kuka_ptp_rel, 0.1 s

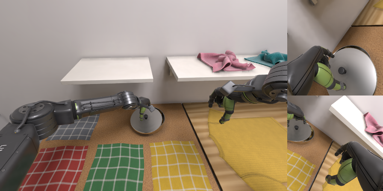R joints 72 74 -46 132 -107 91 -128, 403 -289 1103, 1 0 -100, 100 0 1, 42, tips 15 7 124, 15 86 126, 6 44 74, -10 40 66, -22 40 59. L joints 82 16 -98 79 53 -44 50, 594 -41 913, 8 -9 -99, -86 50 -12, 57, tips 15 1 125, 15 -98 125, 6 -43 74, -10 -40 66, -21 -39 59. Torso joints 440. Base. Head -3 38. Camera 109 -7 1422, 79 -4 -62, -5 -100 0

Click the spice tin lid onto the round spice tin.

R: GRIP(42.2)
L: PTP_REL {A1 -0.33, A2 -0.14, A3 -0.04, A4 -0.25, A5 -0.34, A6 0.20, A7 0.10}
L: GRIP(43.6)
L: SET_thumb({thumb_x 0.1, thumb_y -2.9, thumb_z -1.0})
L: SET_index({index_x 0.1, index_y 1.9, index_z 0.2})
